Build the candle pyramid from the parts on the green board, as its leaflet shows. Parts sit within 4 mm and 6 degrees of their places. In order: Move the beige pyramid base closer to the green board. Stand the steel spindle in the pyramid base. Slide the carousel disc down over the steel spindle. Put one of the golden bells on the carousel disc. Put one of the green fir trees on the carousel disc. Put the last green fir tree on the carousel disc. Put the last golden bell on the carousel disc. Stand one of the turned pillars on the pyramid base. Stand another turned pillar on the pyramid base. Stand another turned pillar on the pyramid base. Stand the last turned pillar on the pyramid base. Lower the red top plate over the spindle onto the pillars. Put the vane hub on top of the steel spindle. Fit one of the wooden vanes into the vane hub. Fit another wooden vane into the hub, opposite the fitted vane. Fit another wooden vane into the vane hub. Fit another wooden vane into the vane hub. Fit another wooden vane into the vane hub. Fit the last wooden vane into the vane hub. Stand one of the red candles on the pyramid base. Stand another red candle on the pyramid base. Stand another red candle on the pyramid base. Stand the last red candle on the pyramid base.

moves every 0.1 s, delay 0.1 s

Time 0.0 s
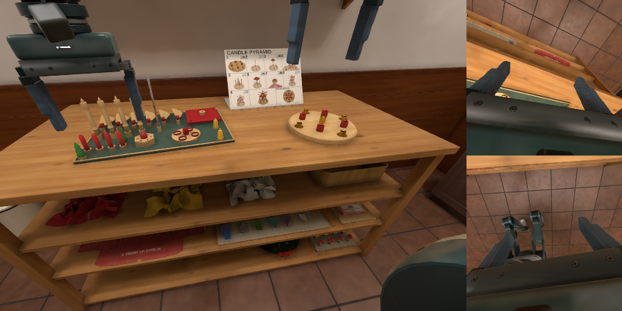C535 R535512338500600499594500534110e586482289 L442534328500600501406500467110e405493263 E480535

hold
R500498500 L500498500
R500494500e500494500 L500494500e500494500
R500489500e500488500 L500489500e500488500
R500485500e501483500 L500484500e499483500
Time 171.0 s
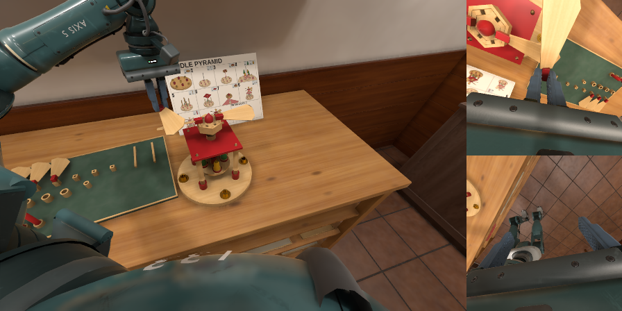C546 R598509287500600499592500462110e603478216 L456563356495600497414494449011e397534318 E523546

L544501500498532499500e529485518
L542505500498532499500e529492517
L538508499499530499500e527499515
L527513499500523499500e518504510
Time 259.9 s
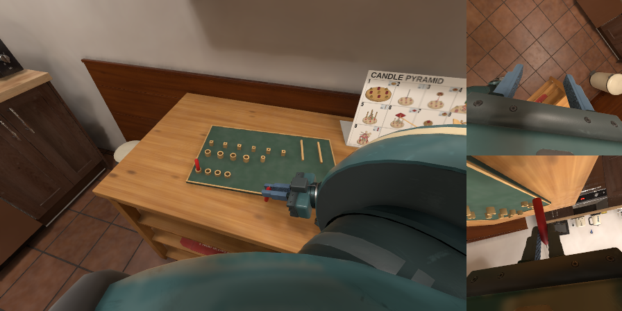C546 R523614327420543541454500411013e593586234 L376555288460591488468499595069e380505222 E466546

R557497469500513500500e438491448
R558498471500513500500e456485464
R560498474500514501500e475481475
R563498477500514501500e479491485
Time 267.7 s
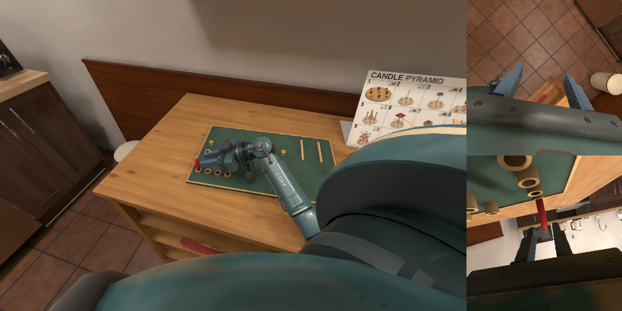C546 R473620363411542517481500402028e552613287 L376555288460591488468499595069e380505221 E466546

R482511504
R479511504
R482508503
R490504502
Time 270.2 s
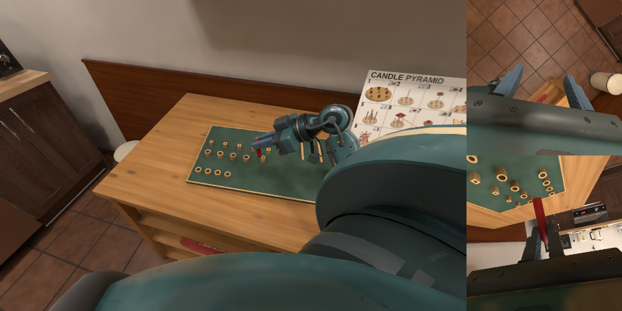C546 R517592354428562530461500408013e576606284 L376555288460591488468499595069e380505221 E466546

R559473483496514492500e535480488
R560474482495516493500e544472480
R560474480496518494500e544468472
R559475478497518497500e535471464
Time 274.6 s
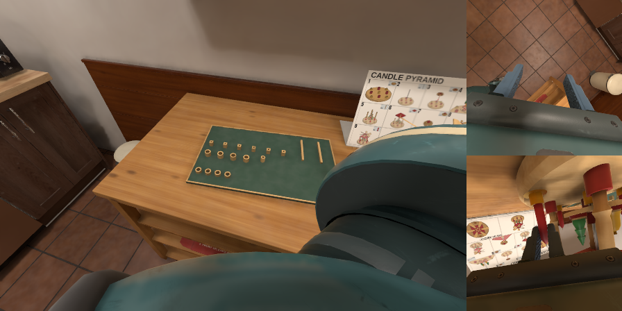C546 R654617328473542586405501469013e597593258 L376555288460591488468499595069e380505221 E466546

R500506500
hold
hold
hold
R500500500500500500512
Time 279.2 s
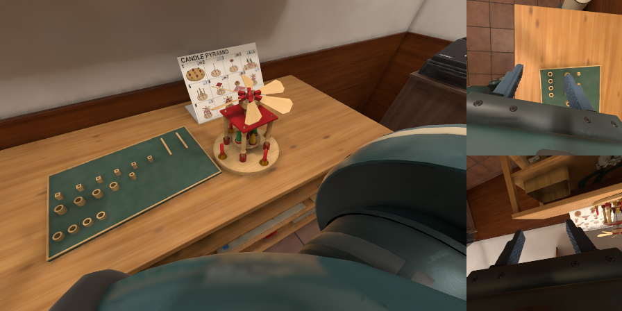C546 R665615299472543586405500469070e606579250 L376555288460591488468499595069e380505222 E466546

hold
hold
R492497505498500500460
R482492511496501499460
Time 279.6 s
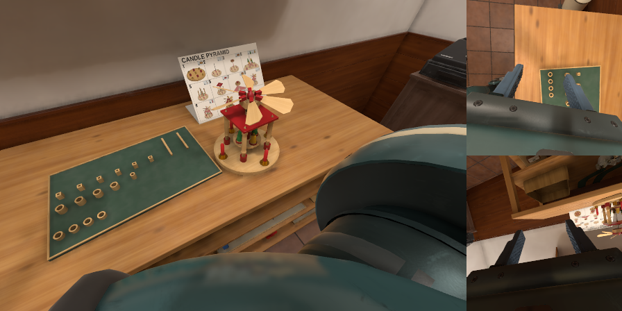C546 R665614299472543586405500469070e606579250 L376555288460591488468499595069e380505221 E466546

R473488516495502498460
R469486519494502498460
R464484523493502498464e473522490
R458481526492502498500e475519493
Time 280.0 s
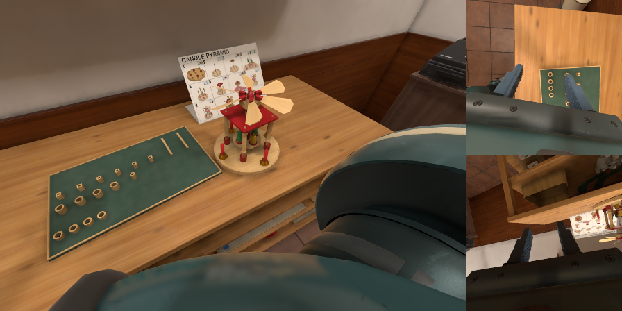C546 R652609306476552582404500472038e594590243 L376555288460591488468499595069e380505222 E466546

R453479529491502498500e478514493
R451477529491502498500e485509495
R451477529491502498500e492506498
R451477529490502498500e499502502
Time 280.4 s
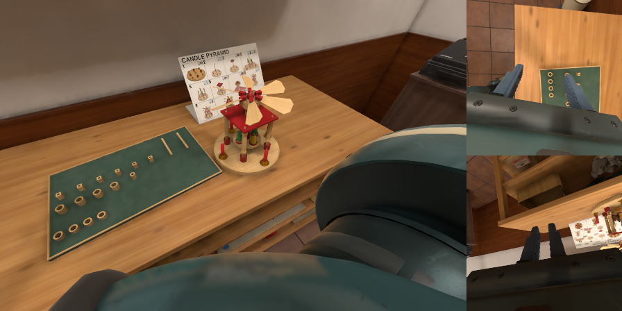C546 R632600318481564575403500476016e585596240 L376555288460591488468499595069e380505222 E466546

R451477529490502497500e506498507
R452477529490503497500e513496512
R451478529490503498500
R451479529490502498500
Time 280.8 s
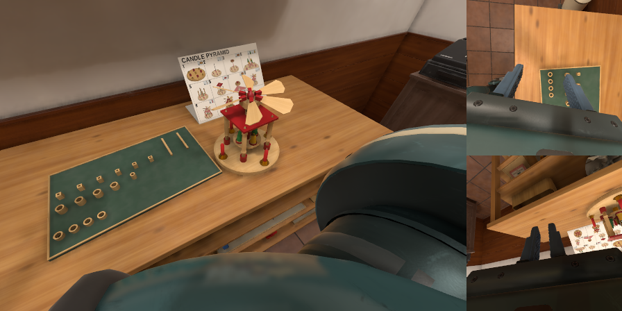C546 R610591331488575565402501481016e587596243 L376555288460591488468499595069e380505222 E466546

R451480530490503498500e537476529
R450482530490503499500e540469538
R449484529490503499500e535468553
R449485529490503499500e530464563
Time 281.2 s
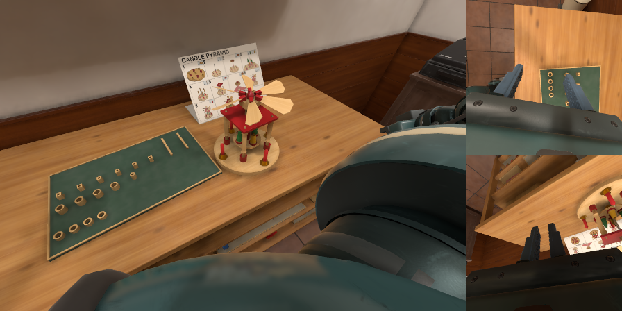C546 R587583344493585552401501484016e602587257 L376555288460591488468499595069e380505222 E466546

R449485530491503499500e527451566
R448487530490503499500e517446570
R448489530490503500500e502445572
R447488531490503500500
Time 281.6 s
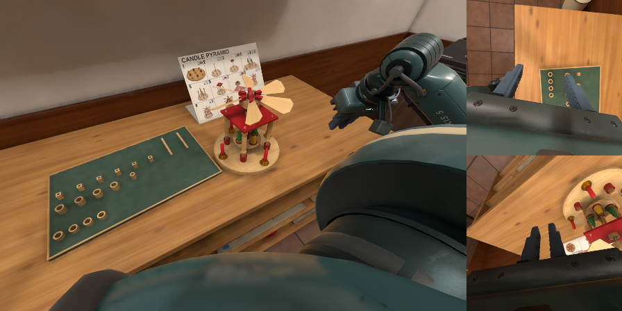C546 R564577357497592539401501489016e613567286 L376555288460591488468499595069e380506222 E466546

R448489530490503500500
R448488531490503500500
R448488531491503500500
R448487531491503500500
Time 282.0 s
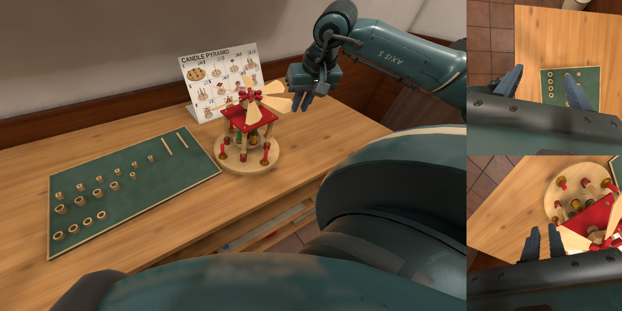C546 R541573371500597524400502493016e605539315 L376555288460591488468499595069e380505222 E466546

R448488530490502500500
R449488529491502500500
R457490525493502501500
R468492518495502502500
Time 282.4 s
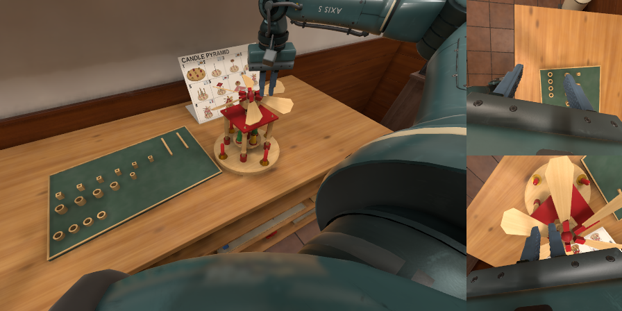C546 R519568383503600509400503497016e582516332 L376555288460591488468499595069e380505221 E466546

R480495512497501501500e473487507
R491497506499500501500
hold
hold
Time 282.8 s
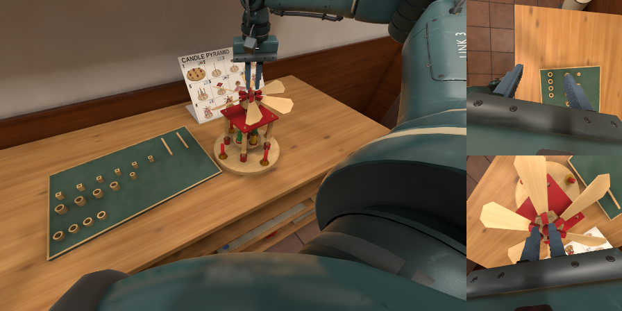C546 R512566387502600505400502498016e569510336 L376555288460591488468499595069e380505222 E466546

hold
hold
R499507499
R499514497501500500500
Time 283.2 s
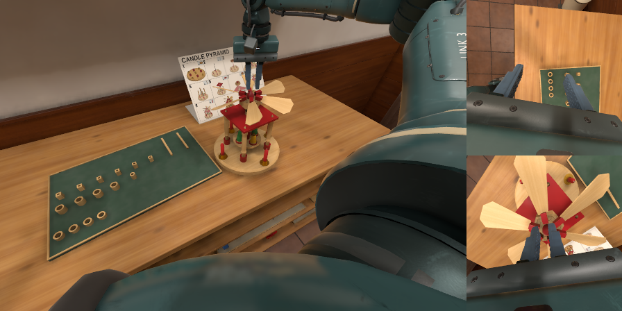C546 R512567387502600505400502498016e569510336 L376555288460591488468499595069e380505222 E466546

R500516497e501498499
R499514498e499496499
R499512499
R500511500
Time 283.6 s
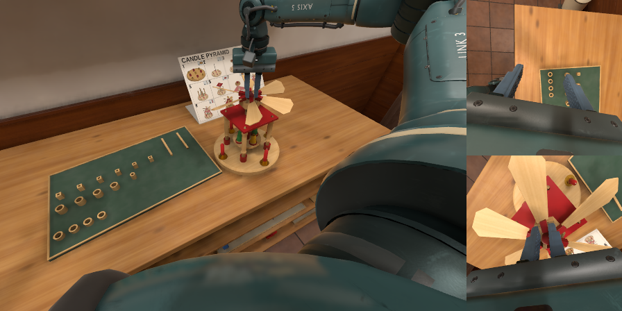C546 R511573386502600506400502498016e570510336 L376555288460591488468499595069e380505222 E466546

R501510501
R501509501
R500507501
hold
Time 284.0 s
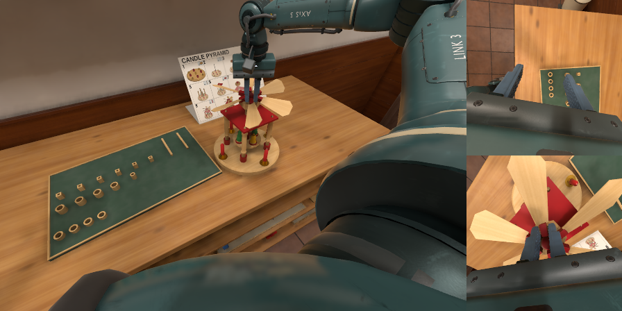C546 R511576386502600506400502498016e569511337 L376555288460591488468499595069e380506222 E466546

hold
R501505501500500500492
hold
hold
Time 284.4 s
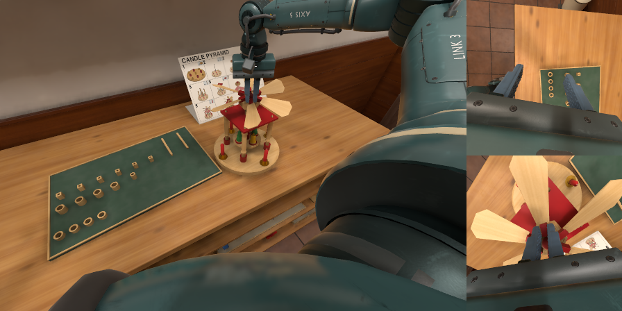C546 R511576386502600506400502498011e569511337 L376555288460591488468499595069e380506222 E466546

hold
hold
R501505502500500500496
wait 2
R500503501
R500501500500499500500
R501501500500497500500
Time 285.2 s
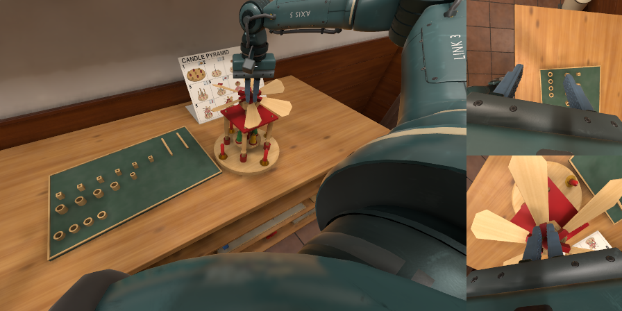C546 R511576386502600506400502498011e569511337 L376555288460591488468499595069e380506222 E466546

R501500500500497500500
R501500500501498500500
R500500501501499500500
hold
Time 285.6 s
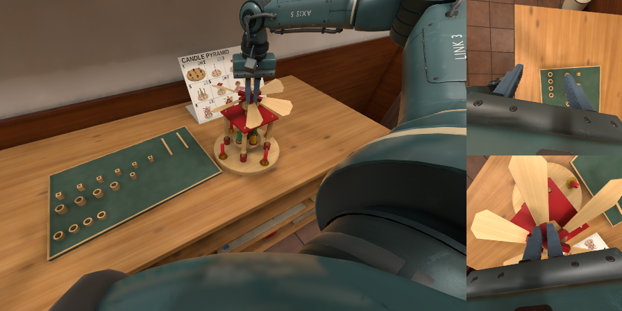C546 R512576385502600505400502495011e570511336 L376555288460591488468499595069e380505222 E466546

hold
R500502501499500500500
R500503503497500501500
R500504503495500501500e492498502
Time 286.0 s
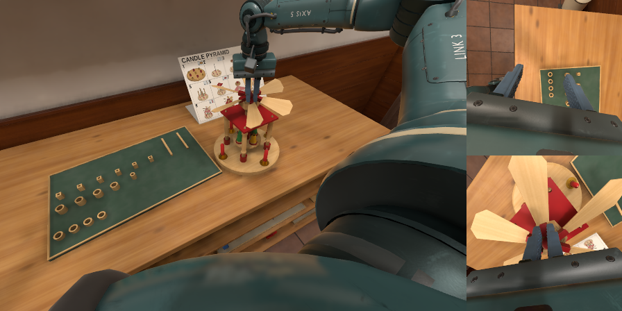C546 R512576386502600505400502494011e569511337 L376555288460591488468499595069e380505222 E466546

R500504502494500501500e491497502
R500503502495500501500
R500503501495500500500
R500503501497500500500
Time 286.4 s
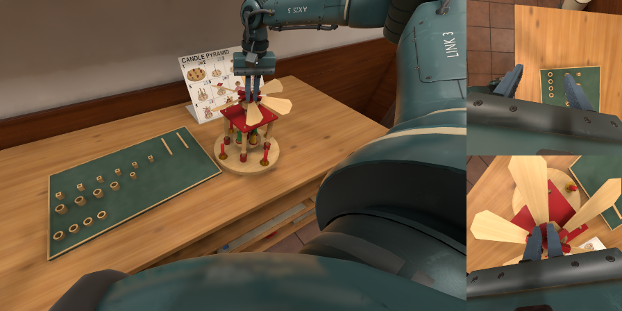C546 R512576387500600497400500494011e566510338 L376555288460591488468499595069e380506222 E466546

hold
hold
R501503500497500500500
R500503500495500500500
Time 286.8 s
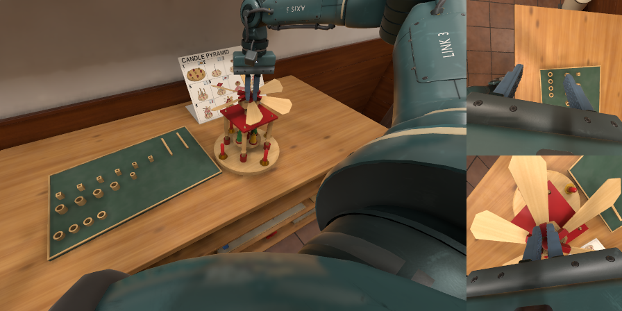C546 R511576387500600495400500494011e565510338 L376555288460591488468499595069e380505222 E466546

R500502500495500500500
R500502501495500500500
R501502501495500499500
R500502500495500499500
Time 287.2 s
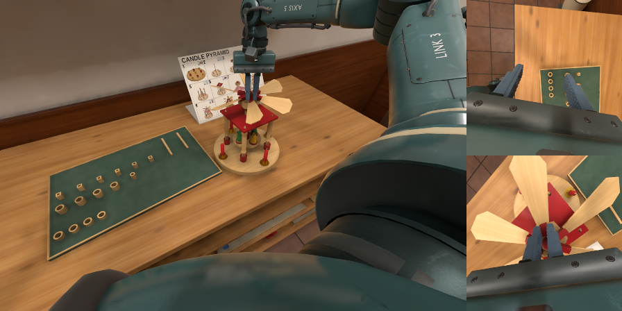C546 R511576387500599488400499494011e563511339 L376555288460591488468499595069e380505222 E466546

hold
hold
hold
R501502500497500500500
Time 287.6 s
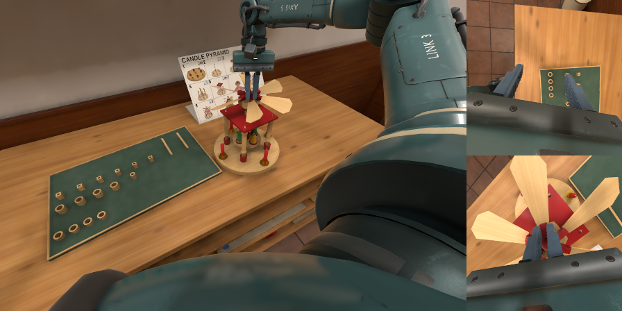C546 R511575387501599485400500494011e561512340 L376555288460591488468499595069e380505222 E466546

R501501500495500500500
R500501500495500499500
R500501500495500499500
hold
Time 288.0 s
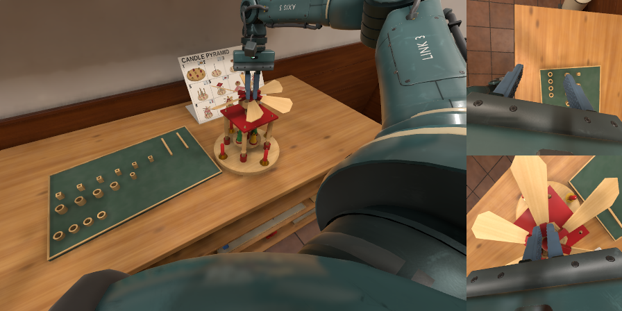C546 R511575387501598480400500494011e559512340 L376555288460591488468499595069e380505222 E466546

hold
hold
R500501500497500500500
R500500500495499500500
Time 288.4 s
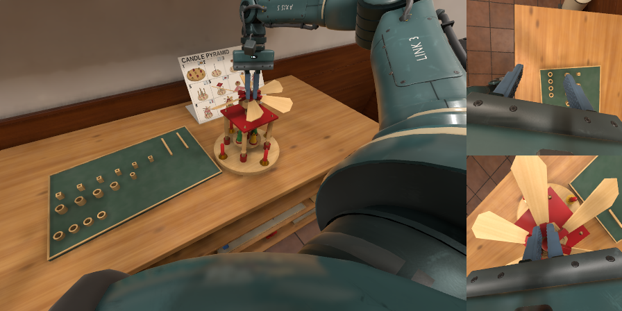C546 R512575387501597478400500494011e557513341 L376555288460591488468499595069e380505222 E466546

R499501500496500500500
R500501499498500500500
hold
hold
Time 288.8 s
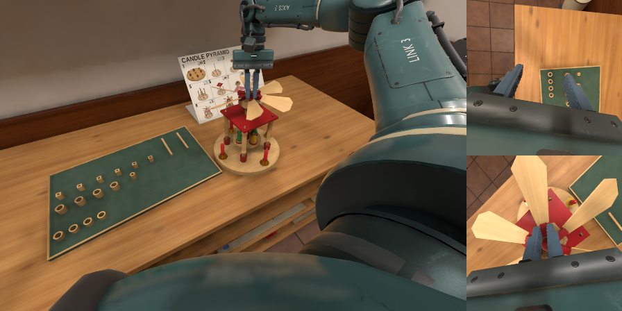C546 R511575387501596473400500494011e555514342 L376555288460591488468499595069e380505222 E466546

hold
R500501500500500500510
R500501500500500500505
R500501500
hold
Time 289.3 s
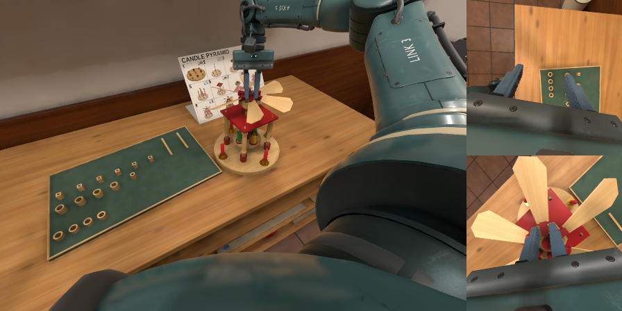C546 R511575387501596473400499494020e555514342 L376555288460591488468499595069e380505221 E466546

R500498501
R500490503
R501481504
R507470502
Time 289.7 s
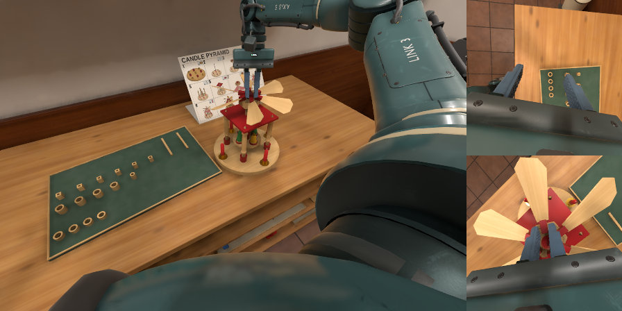C546 R512573388501596473400499494016e555513341 L376555288460591488468499595069e380505221 E466546

R514463498
R521460494
R523462491499500500540
R519470492499500499540
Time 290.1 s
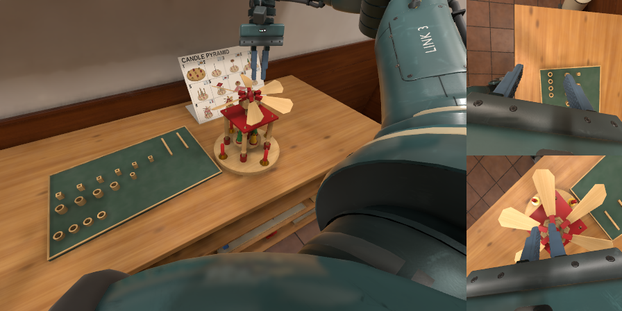C546 R517558387501596473400499494016e558507339 L376555288460591488468499595069e380505222 E466546

R512481495500500499540
R506491497500500500540
R501498499500500500534
hold
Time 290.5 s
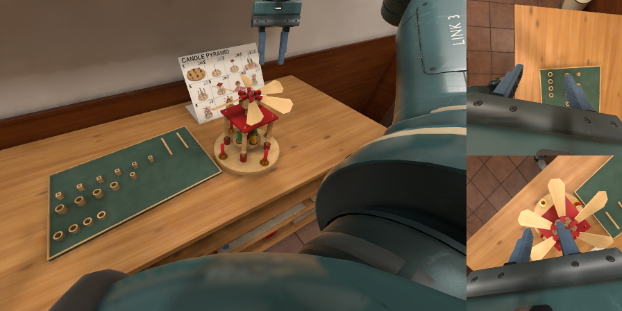C546 R523549385501596473400500494045e562504336 L376555288460591488468499595069e380505222 E466546

hold
R500500500
hold
hold
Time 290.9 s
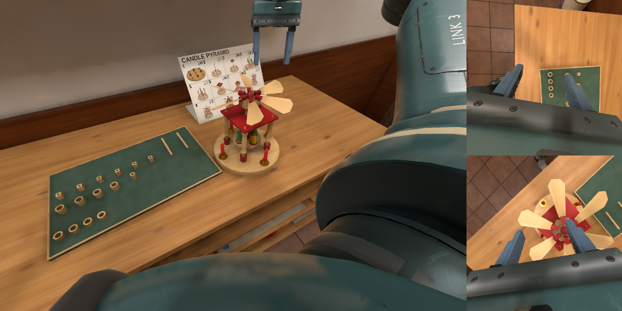C546 R523549385502596473400500494070e562504336 L376555288460591488468499595069e380505222 E466546

R494510501504500500460
R487522502510500501460
R481533502516501502460
R478539503519501502460
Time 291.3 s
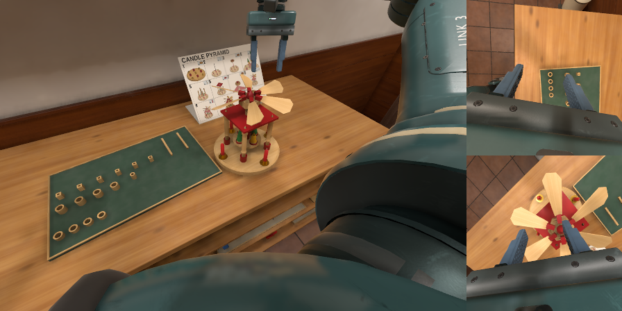C546 R519555385501599483400500494055e564504335 L376555288460591488468499595069e380505221 E466546

R481533502516500502465
R485522501512500502500
R493511500506500501500
hold
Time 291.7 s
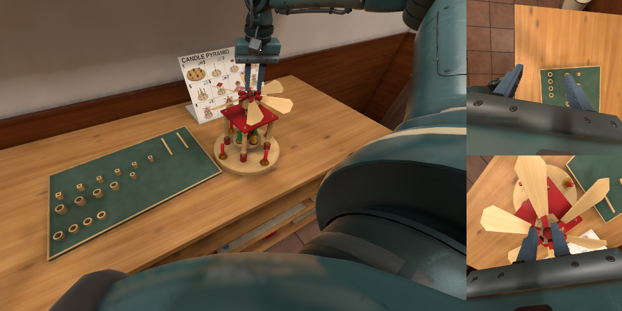C546 R512568386498600505400498494019e569505334 L376555288460591488468499595069e380505221 E466546

R500500500
hold
R500501500
R500507501501500500500
R500513501502500499500
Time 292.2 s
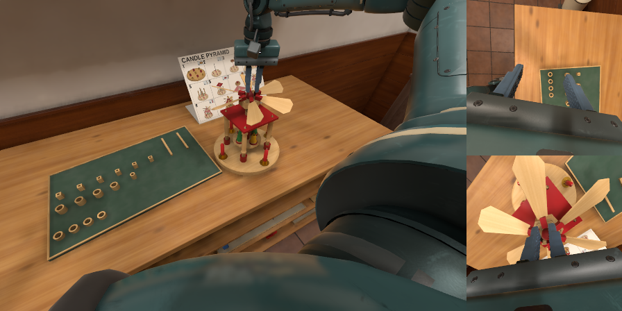C546 R512569386498600505400498494016e569505334 L376555288460591488468499595069e380505222 E466546

R500513500
R500510501
R500510501
R500510501
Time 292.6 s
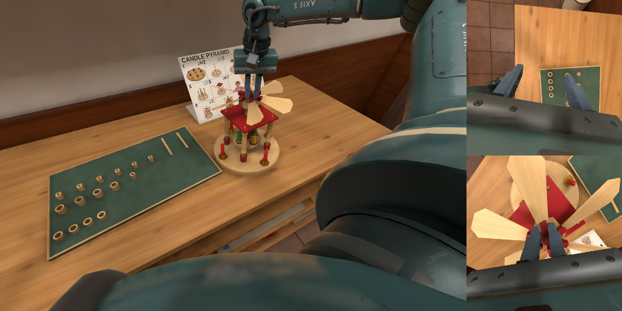C546 R512574386499600507400499494016e569506335 L376555288460591488468499595069e380505222 E466546

R500509500
R500508500
R500505501
hold
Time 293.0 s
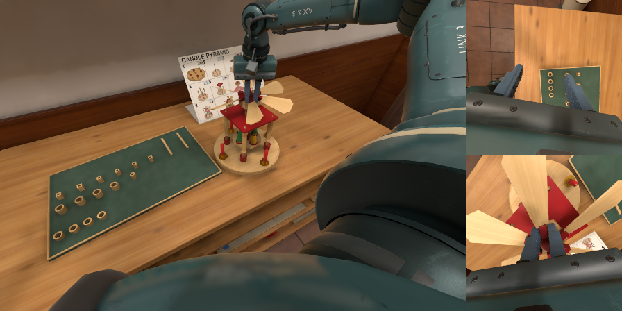C546 R512578386499600507400499494016e569507335 L376555288460591488468499595069e380505221 E466546

R500500500
R500500500500500500492
hold
hold
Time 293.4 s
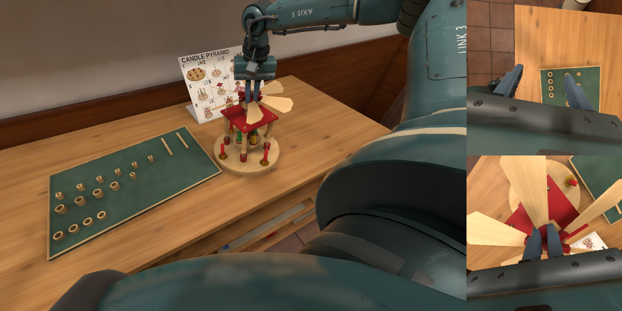C546 R512578386499600507400499494011e569507335 L376555288460591488468499595069e380505222 E466546

hold
R500500500500500500495
hold
hold
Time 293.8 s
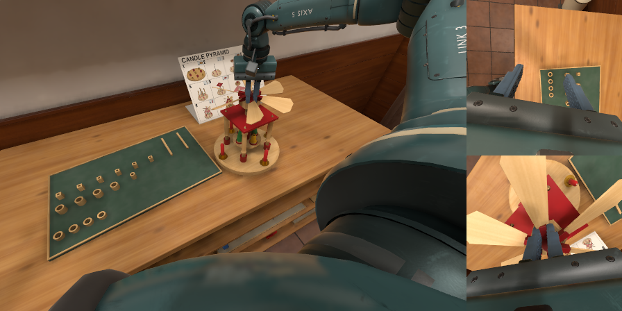C546 R512578387499600507400499494011e569507335 L376555288460591488468499595069e380505222 E466546

hold
R500499500498500500500
R500499501495500500500
R500498501494499500500
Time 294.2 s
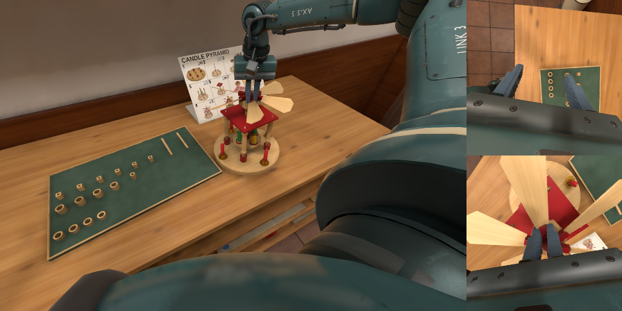C546 R512578386499600504400499494011e568507335 L376555288460591488468499595069e380505222 E466546

R500498501494499499500
R499498500495500499500
R499499500495500499500
R500499500
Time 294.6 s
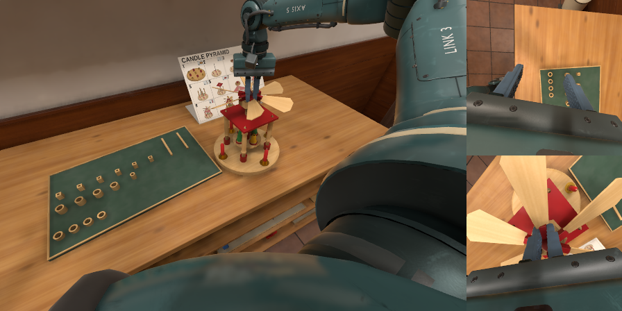C546 R511577387500600496400500494011e565508337 L376555288460591488468499595069e380505221 E466546

hold
hold
hold
R500500500500501500510
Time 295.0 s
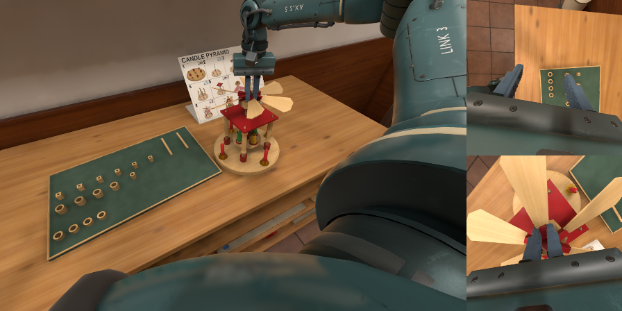C546 R511577387500600494400500493011e564508337 L376555288460591488468499595069e380505222 E466546

R500500500500500500505
hold
hold
R500498500
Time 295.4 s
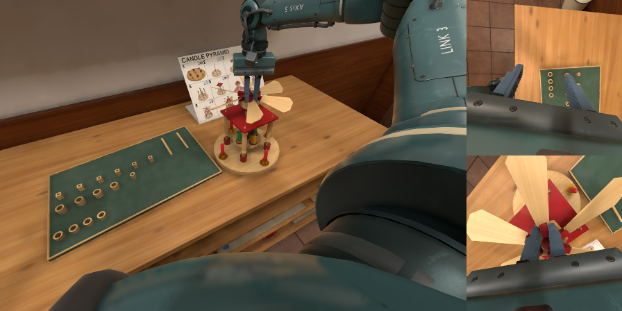C546 R511577387500600494400500494016e564508337 L376555288460591488468499595069e380505222 E466546

R500491501
R500480501
R500467501
R500459501500501500540
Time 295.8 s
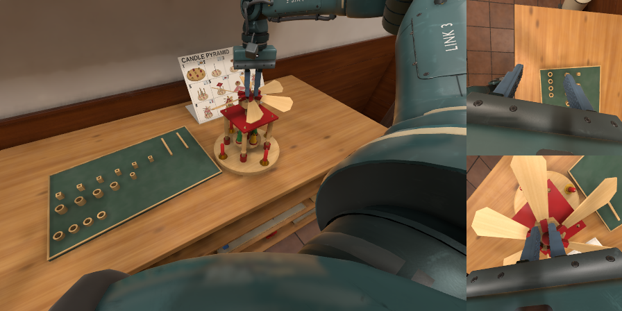C546 R512571387500600494400500494016e564507337 L376555288460591488468499595069e380505221 E466546

R500464500500501500540
R500474500500500500540
R500486500500500500540
R500496500500500500534
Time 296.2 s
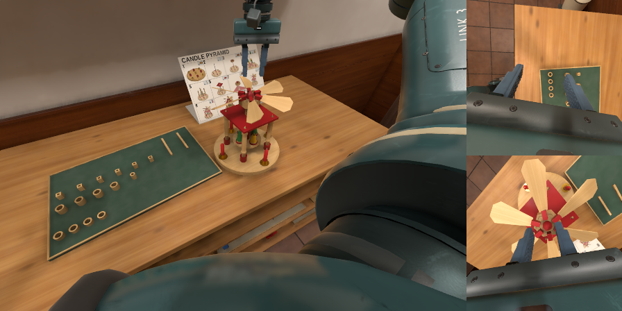C546 R511557387500600494400500494041e562501335 L376555288460591488468499595069e380505222 E466546

hold
hold
hold
hold
